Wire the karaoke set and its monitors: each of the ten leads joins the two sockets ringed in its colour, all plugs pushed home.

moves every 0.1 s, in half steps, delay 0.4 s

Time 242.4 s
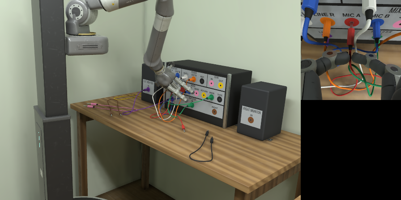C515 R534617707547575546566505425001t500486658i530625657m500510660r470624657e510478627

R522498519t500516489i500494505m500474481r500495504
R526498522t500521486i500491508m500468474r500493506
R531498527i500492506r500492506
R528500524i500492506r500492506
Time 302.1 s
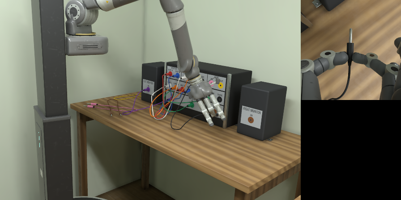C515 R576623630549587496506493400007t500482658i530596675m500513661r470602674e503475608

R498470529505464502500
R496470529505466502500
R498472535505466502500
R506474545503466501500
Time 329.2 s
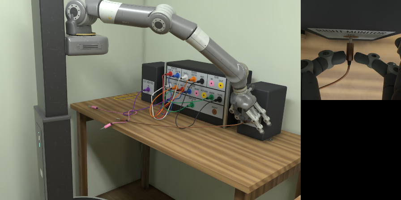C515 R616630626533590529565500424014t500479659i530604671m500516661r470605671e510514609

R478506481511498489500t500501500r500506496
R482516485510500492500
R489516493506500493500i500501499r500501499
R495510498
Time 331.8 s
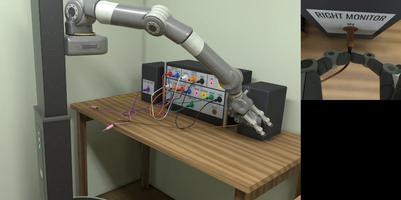C515 R614632623541584536566500425000t500488658i530613667m500507660r470611668e506516599

Ri500496502r500497501
Rr500496502
R518498519i500498500r500495502
R515498516t500519487i500500499m500471477r500498501
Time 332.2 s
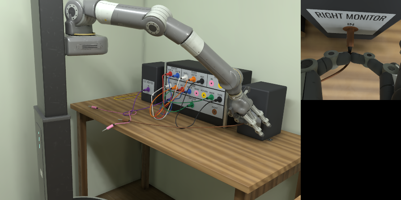C515 R614632623541584536566500425000t500488658i530603673m500508660r470601674e506516599

R507500506t500510492i500510494m500484487r500509495
R500500500t500495499i500517490m500503497r500519488
R497500499t500488502i500521486m500513500r500520487
R492494495t500487501i500518487m500515501r500518487
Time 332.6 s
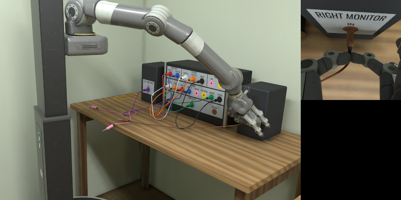C515 R614632623541584536566500425000t500488658i530598675m500507660r470598675e506516599

R474482478501498502500i500511492
R454466464499494503500t500496500i500505496m500505501r500506495
R431456458498486501500m500501500
R414454464499478503500t500501500m500499500
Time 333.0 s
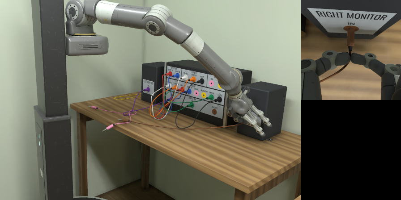C515 R613632623541584536566500425004t500484657i530613666m500511658r470613666e505515598

R405458474499472503500i500502498
R404462485497466503500
R404470495497462503500e454460457
R406474501499462503500
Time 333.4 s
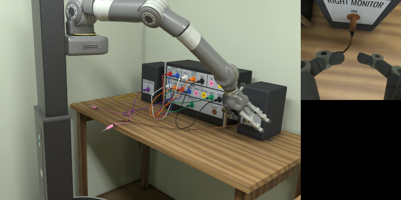C515 R604625616539584537570499428024t500475658i530623658m500522660r470624657e500505589

R410478506499462503500
R412480510498460501500
R412482516500460500500
R413484518503462501500
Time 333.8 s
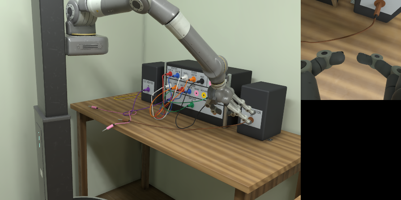C515 R580616612527586544587498450022t500476658i530623659m500522660r470625657e486490575

R414484522503462501500
R414484526503460501500
R411484531504462500500
R410486534506462500500
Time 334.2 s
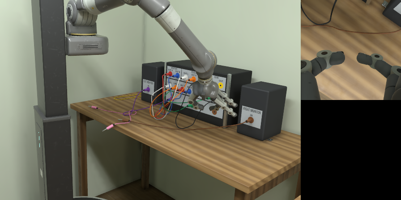C515 R562612614516586548596496473022t500476658i530623659m500522660r470625657e480485571

R409488536509462501500e473494485
R409490543509462501500e477498485
R409496547510462503500
R411502553511464502500
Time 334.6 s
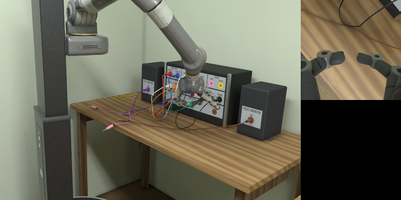C515 R543609619503585552600496502022t500476658i530623659m500521660r470625657e473480568

R412512556511464502500
R417522559510464503500
R423534563508466504500
R428546565505468502500
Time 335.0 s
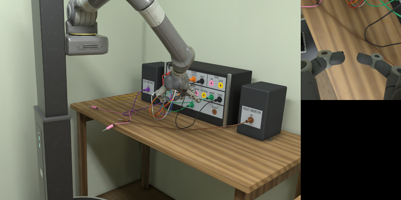C515 R522607628487582556595494530022t500476658i530623659m500521660r470625657e468478565

R437556564502468499500e552542525
R441560565499468496500e560542535
R448562566495468493500
R452558567494468489500
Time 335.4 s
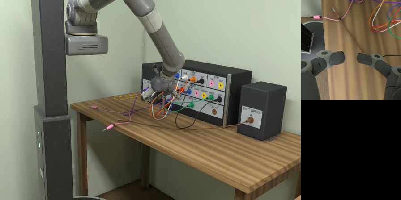C515 R501613643469577556582492556022t500476658i530623659m500521660r470625657e474484567

R460550564493468486500
R466536558492470484500
R473524548492474484500
R481514535495480487500
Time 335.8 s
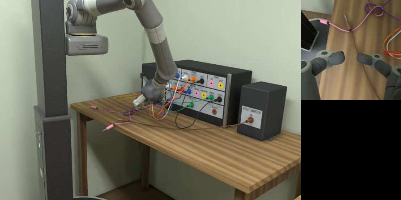C515 R489625656460578547568491573022t500476658i530623659m500521660r470625657e485491574

R491504516497490493500
hold
hold
R500500500
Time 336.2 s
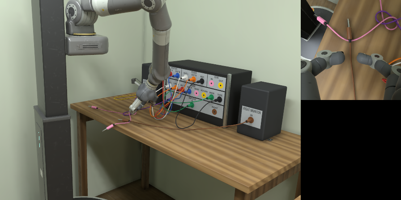C515 R481635670460586532546489588022t500476658i530623659m500521660r470625657e503491598

R493504505500504500500
R478516510500514500500
R463526516499522498500
R452530520499528498500
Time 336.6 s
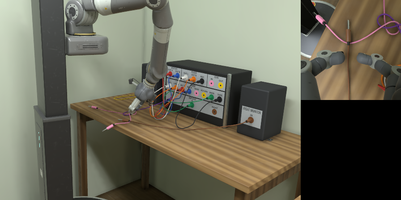C515 R480635670461587530544488589022t500476658i530623659m500521660r470625657e503490599

R449532523499530498500
R447534524499532498500
R454534519499528498500
R472534511499516498500
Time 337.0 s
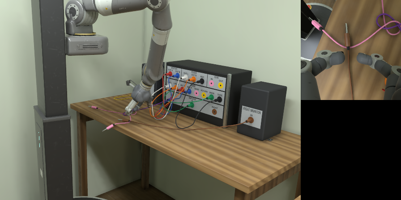C515 R475639673465587535555489583022t500476658i530623659m500521660r470625657e507492606

R489530504499508498500
R496526501
R502520499
R511508496
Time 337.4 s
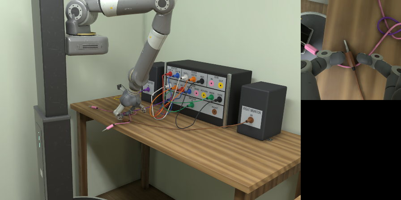C515 R465646678474587541570489570022t500476658i530623659m500521660r470625657e512496620

R521504492t500499501
R524502491
R526502490
R524504491t500498502
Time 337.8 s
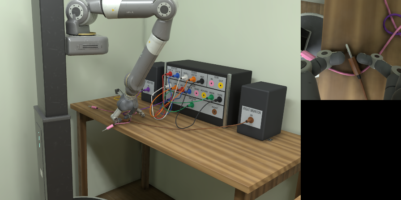C515 R463651678475588541573489568021t500477657i530623659m500521660r470625657e514502623

R521506492
R513506495
hold
Rt500498503
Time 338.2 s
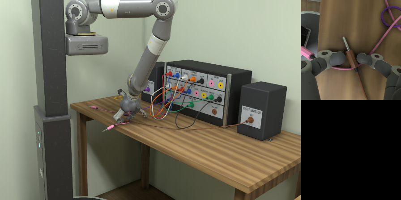C515 R467651677475588541573489568021t500477657i530623659m500521660r470625657e513501618

hold
hold
Rt500497503
hold
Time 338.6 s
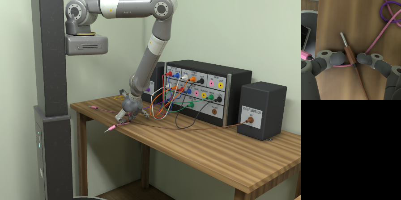C515 R469652676475588541573489568021t500477657i530623659m500521660r470625657e512501616

Rt500503502i500502498m500495500
Rt500504501
Rm500495500
Rt500500499m500497499
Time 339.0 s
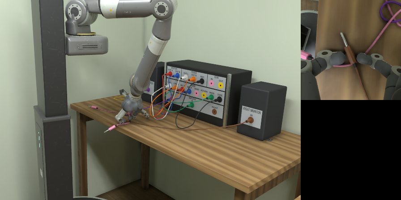C515 R469651676475588541573489567021t500477657i530623659m500521660r470625657e512501616

Rt500507496i500500499m500485492r500495504
Rt500515492i500496503m500474483r500493506
Rt500518490i500493505m500471480r500493506
Rt500518491i500494504m500473482r500492506
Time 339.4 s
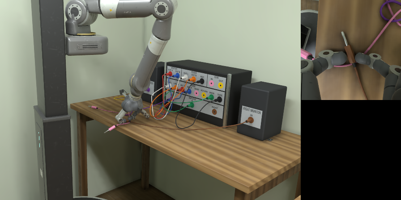C515 R469652675475588541573489568015t500480657i530622660m500518660r470625657e512501616

Rt500519490i500496503m500472482r500492506
Rm500472481r500492506
Ri500501499m500472480r500492505
Rr500492505
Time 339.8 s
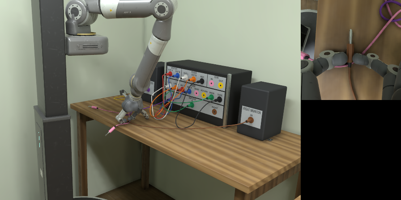C515 R470652675475588541573489568008t500482656i530614666m500513658r470619662e512501615

hold
Rr500492505
R501506502499500503500
hold
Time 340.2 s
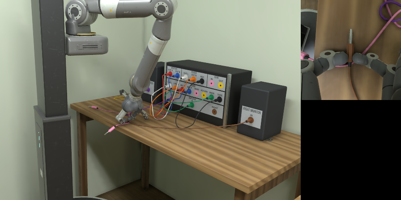C515 R470652675476588541573488568008t500482657i530608671m500513659r470615665e512501615

hold
R500506500i500504497r500492505
hold
R500500500
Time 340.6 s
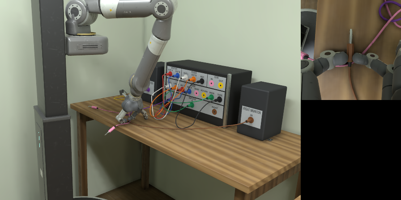C515 R470652675476588541573488568008t500482657i530604673m500513659r470613666e512500616

R499484503
R498464501t500520488m500469479r500492505
R502448493m500470479r500492505
R507440485t500517490i500505497m500474483r500492504
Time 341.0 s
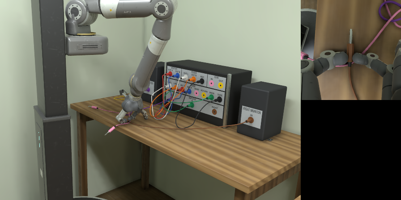C515 R470652675477588542573487568008t500482657i530602674m500513659r470613666e512500616

R511436479t500513492i500503498m500479487r500491504
R511440479i500504498m500480488r500491504
R508452482t500515491i500504497m500477485
R507468489t500517489i500505497m500474482r500497502
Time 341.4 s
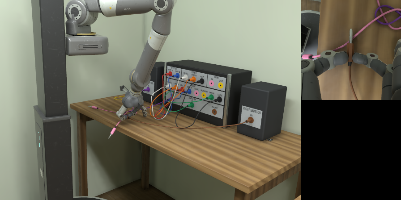C515 R470644675476588541573488568007t500483658i530602674m500513660r470604671e510493614

Rt500518488i500502498m500472479
R500498500t500520486i500499500m500469476r500501500
Rt500518488m500472480r500499500
Rt500515491i500493504m500477485r500496502
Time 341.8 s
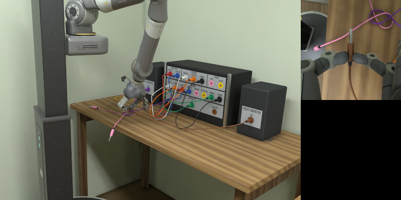C515 R473631670476588541573489568007t500483658i530604673m500513660r470594676e503481603

Rt500512493i500491504m500481488r500494502
Rt500510495i500493503m500484491r500498501
Rt500510494r500501499
Ri500497501r500504498
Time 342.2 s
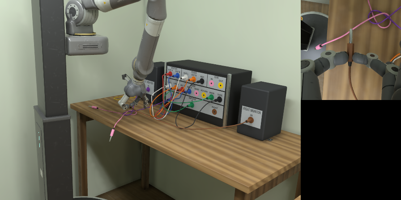C515 R473630670475588541573489568007t500483658i530604672m500513660r470593677e501480601

hold
hold
hold
hold
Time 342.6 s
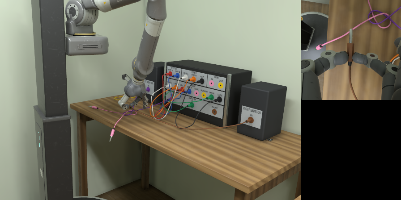C515 R473630670475588541573489568007t500483658i530596676m500513661r470590678e501480600

Ri500501500r500502500
hold
hold
hold
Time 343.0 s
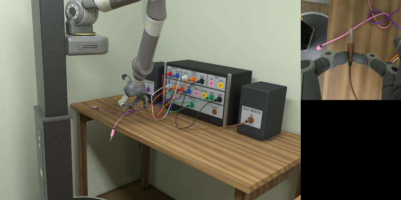C515 R473630670475588541573489568007t500483658i530594677m500513661r470593677e501480600

R502496499
R512474498499506498500
R525452493497516499500
R541448485495524498500
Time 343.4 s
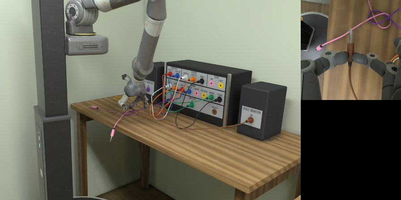C515 R473630670475588541573489568007t500483658i530595676m500513661r470595677e501480600

R555452475492532496500m500483489
R562458472492534496500t500513492m500480487
R564464472493534498500t500515491m500477485
R565470469493536498500t500517489m500474482
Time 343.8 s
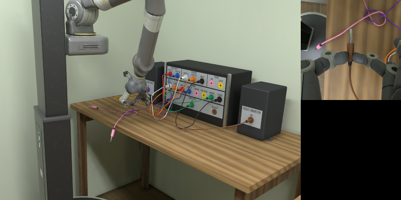C515 R476624669478588541576489564007t500483658i530595677m500513661r470595677e498474599

R567472468491536499500t500518488m500472479
R573476466492534501500t500520486m500469476
R575478467494534500500
R580480463496534500500
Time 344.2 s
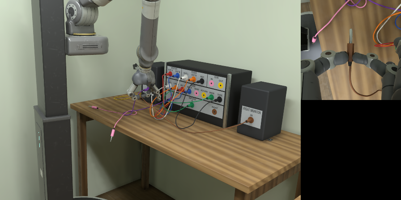C515 R491614662492592539591491540007t500483658i530595677m500513660r470595677e487459596

R586482461496536500500
R589488464496536501500e496502495
R594492467499534503500e504510494
R595498469501534502500e512518498
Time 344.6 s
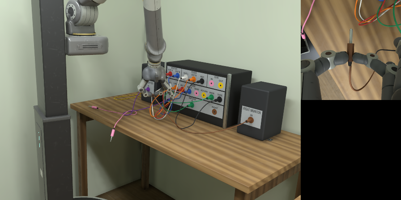C515 R508608655502594535599493514007t500483658i530595677m500513660r470595677e483453596

R595502475503536501500e519522499
R592508485504536500500e525528504
R587516493504536500500e531532510
R577522505506536498500
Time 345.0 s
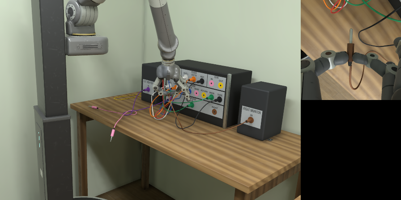C515 R526606647509594532599494490007t500483658i530595677m500513660r470595677e483454595

R568526517507534497500
R560532529507534497500
R555536539507534495500
R554544548507534495500
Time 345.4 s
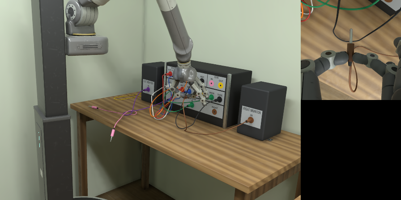C515 R547608644515594531593497463007t500483658i530595677m500513660r470595677e488461596

R553552555507532495500
R550556554504526494500
R544556548502518495500t500521486m500468476
R529554532
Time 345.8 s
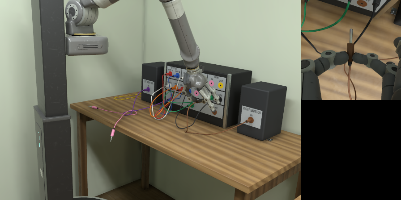C515 R563616651526591531577499437007t500483658i530595677m500513660r470595677e500471605

R515552516501502497500
R505532507t500520487i500499500m500469478r500499500
Rt500517489i500497501m500473482r500497501
R498500501t500514492i500495502m500478487r500495502
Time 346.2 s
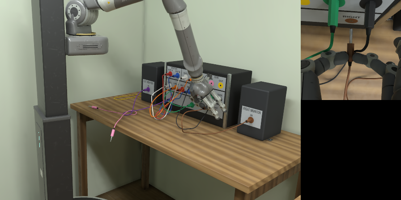C515 R574628662533589530566500425007t500483658i530595677m500513660r470595677e508483615

Rt500511494m500483490
Ri500499500r500499500
Ri500502499r500502499
hold
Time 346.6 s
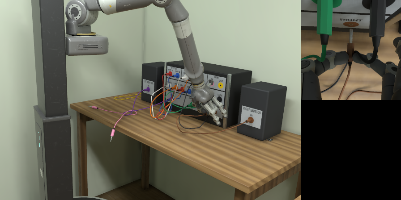C515 R575634663534589530565500424007t500483659i530593677m500513661r470593677e509487615

Ri500503499r500503499
hold
hold
R506502504500502500500
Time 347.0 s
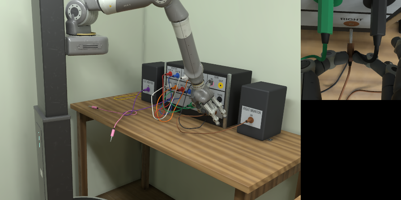C515 R575634663534589530565500424007t500483659i530591678m500513661r470591678e509487615

R510502509
R512502510
R512502510
hold
hold
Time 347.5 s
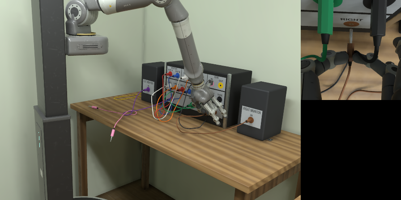C515 R576634663535589530565500424007t500483659i530594677m500513661r470593677e510487616

hold
hold
R507500506
R512498510
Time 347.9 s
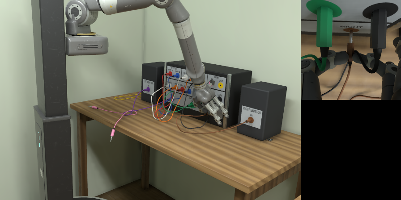C515 R577634665535589530565500424007t500483659i530594677m500513661r470593677e510488618

R512498510
R512500510
Rt500513492i500501499m500479487r500501499
Rt500515491m500476485
Rt500517489m500474482
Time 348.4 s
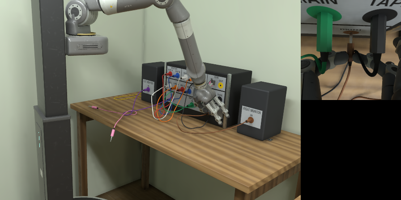C515 R579634666535589530565500424007t500483659i530594677m500513661r470593677e511488619

Rt500519487m500471479
R500500500t500521486m500468477
hold
hold
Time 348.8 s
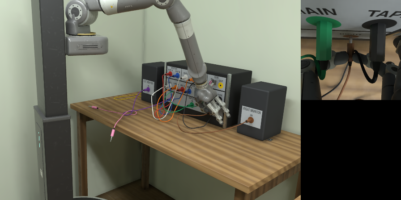C515 R580634667535589530565500424007t500483659i530594676m500513661r470594676e511489620

Rm500468476
hold
Rt500518488i500506498m500473481r500506497
Rt500509494i500519490m500487491r500519490
Rt500500498i500522487m500500498r500524486
Rt500499499i500518488m500503499r500520487
Rt500498499i500514489m500503499r500513489
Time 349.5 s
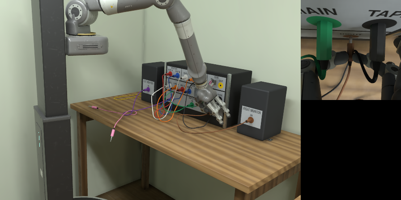C515 R580634667535589530565500424007t500483659i530595676m500513661r470594676e511489620

Rm500503500r500507494
R494494496
R487488488501500497500m500502500
R480492482506498493500
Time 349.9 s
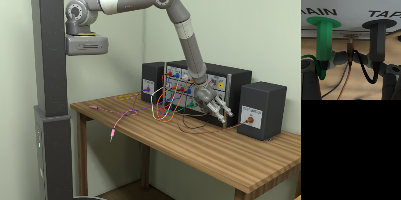C515 R580634667535589530565500424008t500483658i530616664m500514660r470618663e511489620

R474502476509498490500
R477510479509498490500m500499500
R485516489506498493500
R492514496
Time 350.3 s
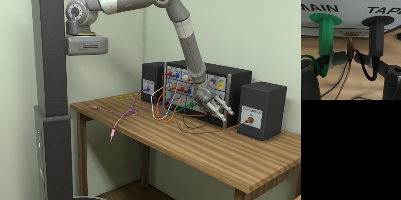C515 R578633666536589530565500424012t500481658i530624657m500517660r470625657e510487618

R497506499502500499500t500501500
hold
hold
Rt500502500m500498500
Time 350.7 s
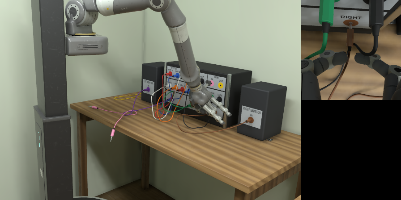C515 R574634662541584535566500425013t500481657i530624657m500517660r470625657e506492604

Rt500504500m500495500
hold
Rt500504500m500495500
Rt500504500m500495500
